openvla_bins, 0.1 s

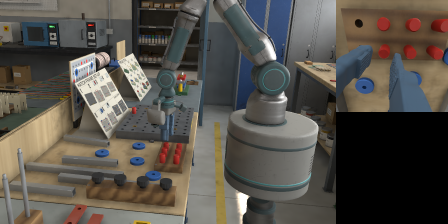R -13 103 1323, -3 95 31, -39 27 -88, 34. Base. Camera 598, 2 -95 -31

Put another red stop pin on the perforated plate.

128 131 129 128 128 128 97 128 128 128
